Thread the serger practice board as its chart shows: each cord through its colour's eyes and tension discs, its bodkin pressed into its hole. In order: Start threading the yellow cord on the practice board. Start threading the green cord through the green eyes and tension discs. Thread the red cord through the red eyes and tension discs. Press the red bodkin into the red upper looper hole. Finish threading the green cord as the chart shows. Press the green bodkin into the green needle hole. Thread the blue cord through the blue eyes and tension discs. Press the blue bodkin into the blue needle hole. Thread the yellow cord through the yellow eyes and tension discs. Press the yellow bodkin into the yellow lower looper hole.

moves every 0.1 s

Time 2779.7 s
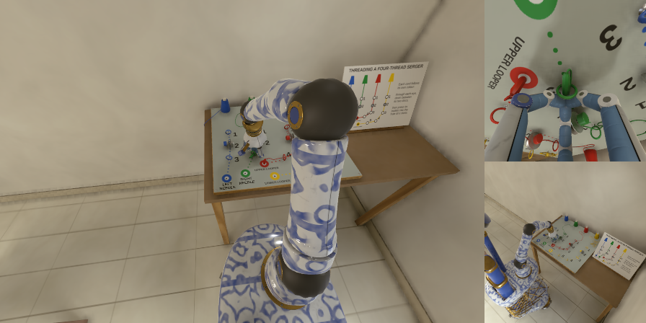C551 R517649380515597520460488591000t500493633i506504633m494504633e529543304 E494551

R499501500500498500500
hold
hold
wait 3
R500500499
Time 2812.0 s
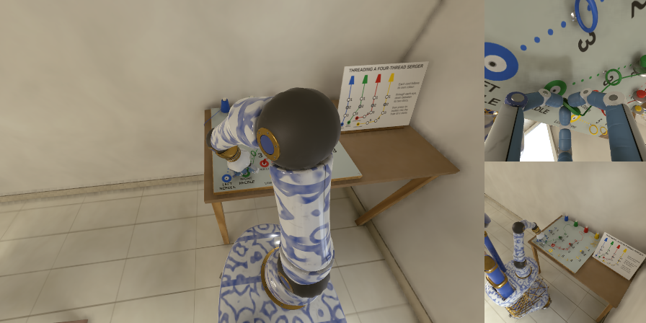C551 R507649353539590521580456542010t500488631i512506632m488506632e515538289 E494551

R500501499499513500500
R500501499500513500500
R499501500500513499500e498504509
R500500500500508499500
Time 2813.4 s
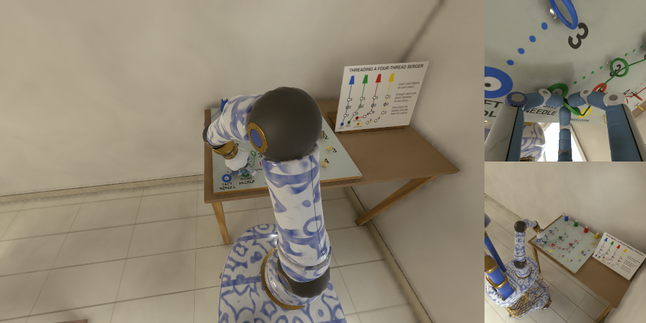C551 R507650353543590511586456523010t500488631i512506632m488506632e513541294 E494551

hold
hold
hold
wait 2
R499500499499500504500
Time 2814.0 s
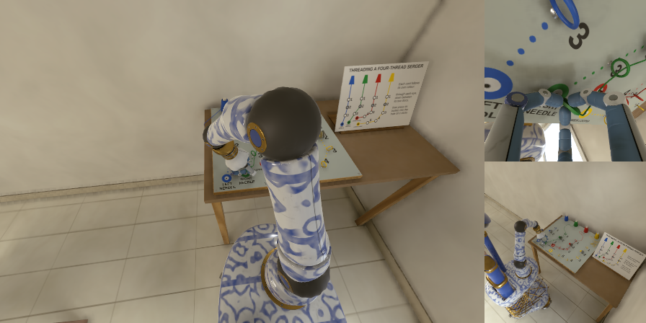C551 R506650353542590511587456523010t500488631i512506632m488506632e513541294 E494551

R497499499498500507500
R497499499498500508500
R496499499498500508500
R497499500498500507500
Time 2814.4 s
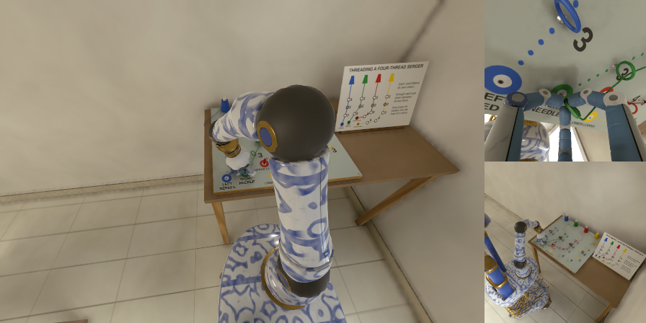C551 R504650352531595508591467524010t500488631i512507632m488507632e516539293 E494551

hold
R500500500
hold
hold
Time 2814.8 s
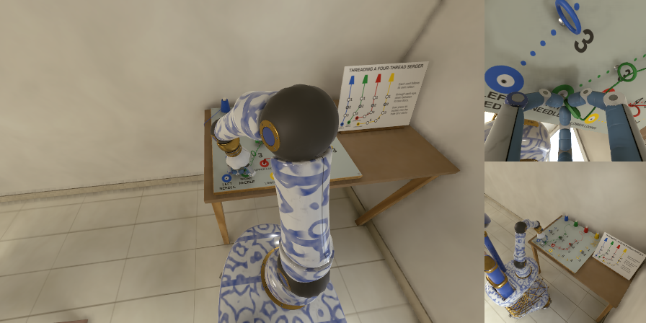C551 R504650352530595508592469525010t500488631i512506632m488507632e517539293 E494551

R498499500500500502500
R496499499499500505500
R496499498498500507500
R497499499498500507500
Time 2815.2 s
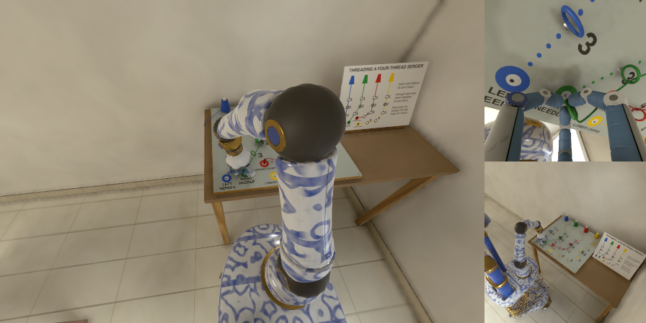C551 R503650351522597506594477525011t500488631i512506632m488507632e519539292 E494551

R498501500
R499502500
hold
hold
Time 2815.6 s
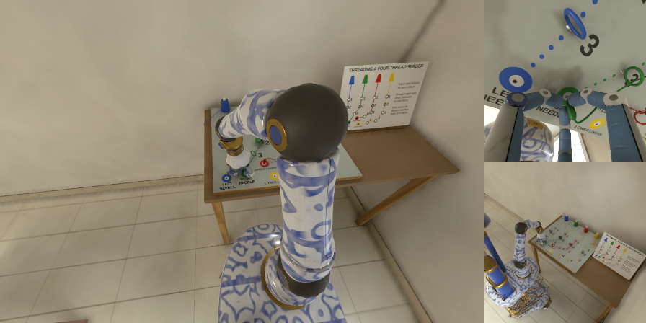C551 R502650351521598506594479525011t500488631i512506632m488507632e519539292 E494551

hold
hold
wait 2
Rt500498501i499500500m500500499
Rt500494501i503503500m497502500
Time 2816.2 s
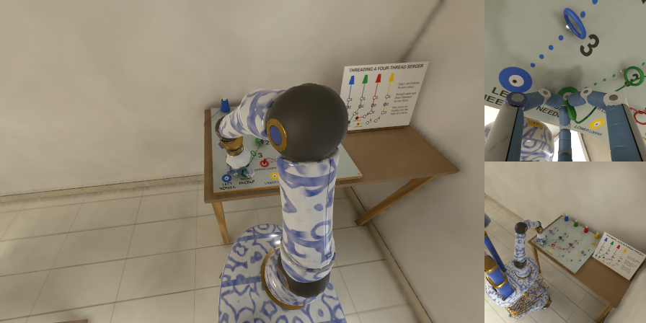C551 R502650351521598506594479525012t500487632i512506632m487507632e519539292 E494551

Rt500491501i506504501m494504501
Rt500492501i507504501m494504501
hold
Rt500498500
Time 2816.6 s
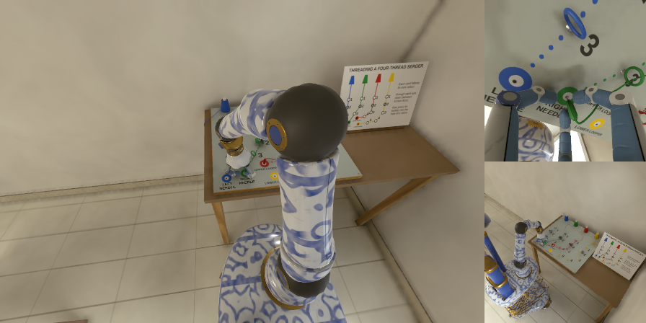C551 R502650351520598506594479525028t500478633i519511633m481511633e519539292 E494551

hold
R501500500500500501500
R502498500499500504500
R503496500498500507500
R504495500497500509500
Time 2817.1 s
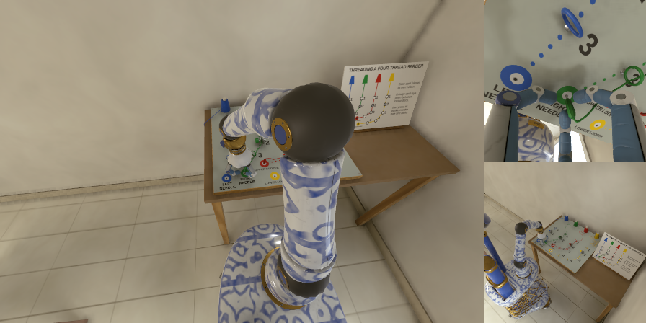C551 R503650351515599504595484525028t500478632i519511633m481511633e521538291 E494551

R503496501497500509500
R503496501498500509500
R503495501498500508500
R503497500498500505500
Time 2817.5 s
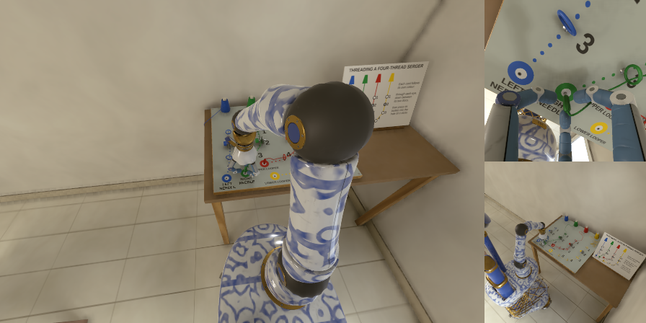C551 R504648352502600501597498526028t500478632i519511633m481511633e525537290 E494551

R501499500
R500500500500500501500
hold
hold
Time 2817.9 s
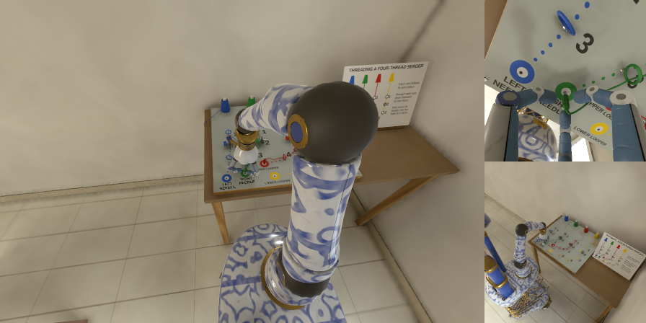C551 R504648352500600500597500526028t500478632i519511633m481511633e526537290 E494551

hold
Rt500506500i495498500m504498500
hold
Ri495497500m504497500
Rt500504500i495497499m504497500
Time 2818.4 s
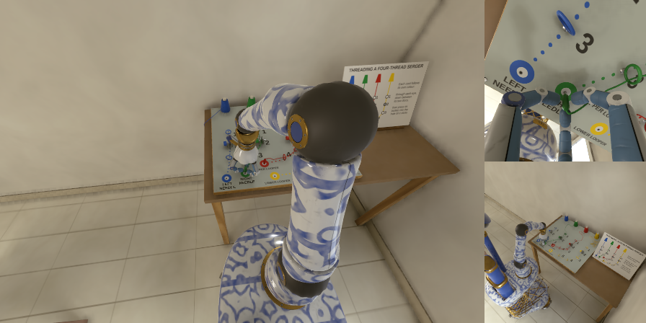C551 R504648352500600500597500526019t500483632i515509633m484509633e526537290 E494551

Rt500503500i495497499m504497500
Rt500504500i495497500m505498500
Rt500504500i496498500m505498500
Rt500504500i496498500m505498500
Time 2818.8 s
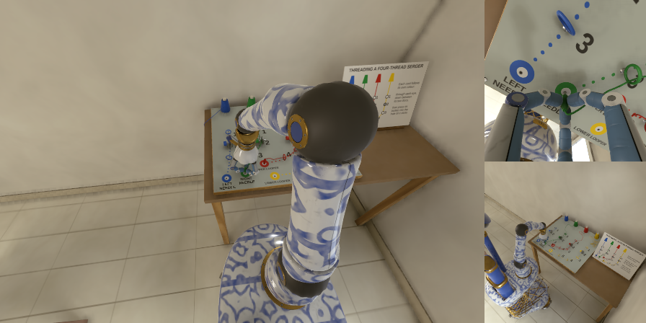C551 R504648352500600500597500526009t500487633i510506633m489506633e526537290 E494551

Rt500501499i498499498m502499498
Rt500504496i493496494m506496494
Rt500507494i489493490m511493490
Rt500508494i488493490m512493490
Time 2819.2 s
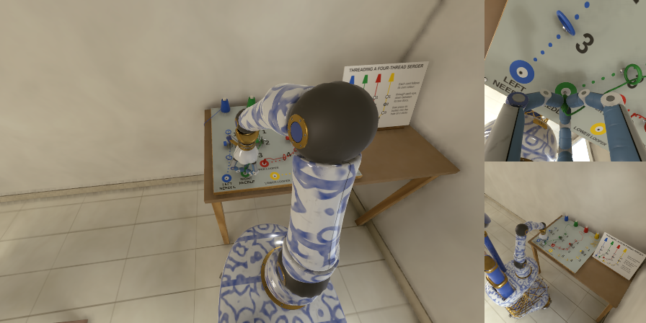C551 R504648352500600500597500526006t500489632i509505632m490506632e526537290 E494551

Ri489493492m511494492
hold
hold
R500502500
